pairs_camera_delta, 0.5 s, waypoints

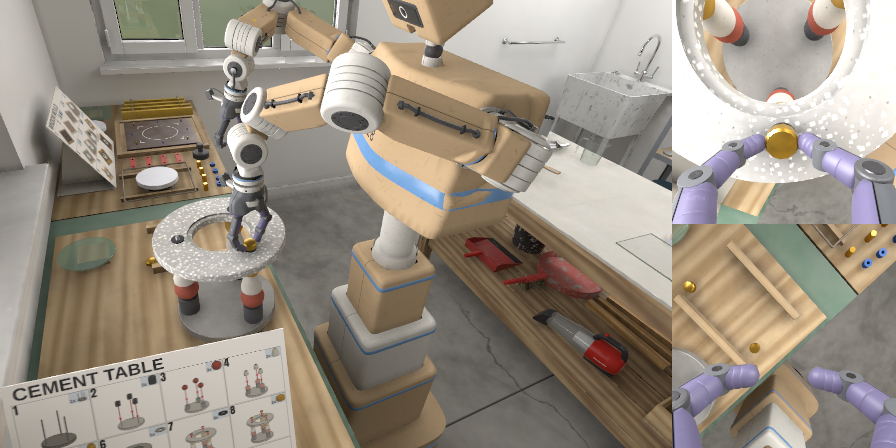R -318 -239 1189, -28 73 62, 34 -53 78, 37, tips 0 -27 130, 0 27 130. L -189 38 888, -11 78 62, 60 -45 67, 27, tips 0 20 145, 0 -23 147. Base. Camera 1634, 8 -81 -59

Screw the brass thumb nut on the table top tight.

R: position x=+0 y=+0 z=+0 grip=+1 thumb thumb_x=+0 thumb_y=-1 thumb_z=+0 index index_x=+0 index_y=+0 index_z=+0 | L: position x=+1 y=+0 z=+0 rotation rx=+0.1 ry=-0.2 rz=-0.4 grip=+11 thumb thumb_x=+0 thumb_y=+7 thumb_z=+0 index index_x=+0 index_y=-3 index_z=+0 | base forward=+0 left=+0 turn_left=+0.0
